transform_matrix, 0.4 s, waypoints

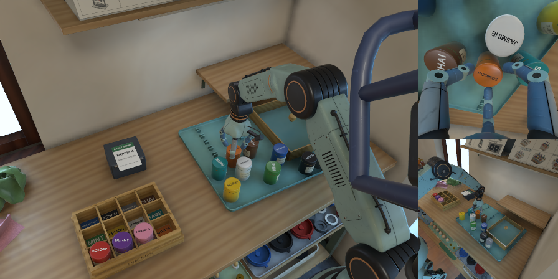R 565 -178 82, 1 0 -100, 38 93 0, 56, tips 0 -35 147, 32 18 146, -31 18 147. Base. Camera 15 490 974, 50 -50 -71, -66 -75 5
matrix: -0.927 0.376 0.006 0.565 0.376 0.927 0.003 -0.178 -0.005 0.005 -1.000 0.082; gripper: 0.056; thumb: 0.000 -0.035 0.147; index: 0.032 0.018 0.146; middle: -0.031 0.018 0.147
base: 0.000 0.000 0.000

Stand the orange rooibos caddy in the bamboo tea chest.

matrix: -0.927 0.376 0.007 0.565 0.376 0.927 0.002 -0.178 -0.006 0.005 -1.000 0.072; gripper: 0.035; thumb: 0.000 -0.027 0.145; index: 0.022 0.013 0.144; middle: -0.021 0.012 0.144
